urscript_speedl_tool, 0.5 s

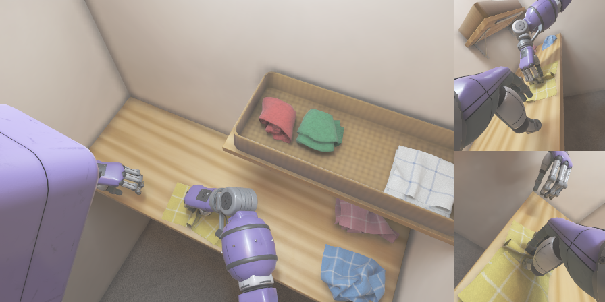R -129 933 330, -10 99 5, -88 -11 45, 6, tips 16 39 122, 21 60 125, 4 61 125, -12 61 122. L -319 860 365, 27 96 0, -96 27 0, 47, tips 15 -16 124, 21 -78 125, 4 -78 125, -13 -78 122. Base. Camera 1748, -4 87 49, 100 5 0

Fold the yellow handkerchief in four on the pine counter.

speedl(in_tool([0.001, 0.001, -0.001, 0.07, 0.00, 0.00]), a=5) # right
rq_move(146) # right
set_thumb([0.000, -0.033, 0.000]) # right
set_index([0.000, 0.012, 0.000]) # right
set_middle([0.000, 0.013, -0.001]) # right
set_ring([0.000, 0.013, 0.000]) # right
speedl(in_tool([0.000, 0.000, 0.000, 0.00, 0.00, 0.00]), a=5) # left
rq_move(132) # left
set_thumb([0.000, 0.000, 0.000]) # left
set_index([0.000, 0.000, 0.000]) # left
set_middle([0.000, 0.000, 0.000]) # left
set_ring([0.000, 0.000, 0.000]) # left
set_base([0.000, 0.000, 0.000])
